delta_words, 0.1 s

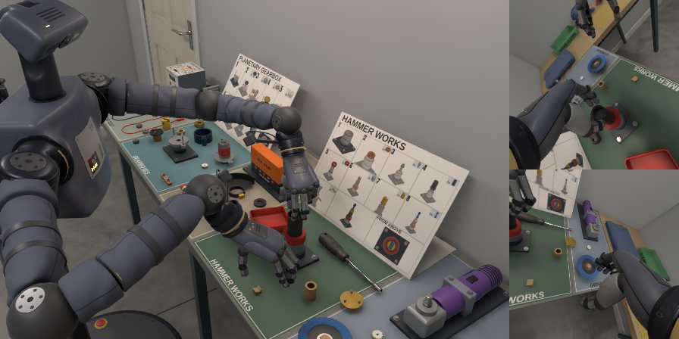R 9 652 663, 0 100 0, 100 0 -7, 68, tips 15 5 124, 21 88 125, 4 89 125, -12 88 122, -27 87 110. L 83 684 906, 0 100 0, -27 0 96, 36, tips 15 -21 124, 24 -71 125, 6 -73 125, -10 -41 58, -22 -40 53. Base. Camera 836, -1 53 85, 100 2 0

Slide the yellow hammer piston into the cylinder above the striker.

R right 0 tipaway 0 close 1t500500500i500500500m500501500r500500500l499504498 L left 3 up 11 away 6 cw 2 open 3t500501500i500498500m501500500r500501506l501502503 B500500500
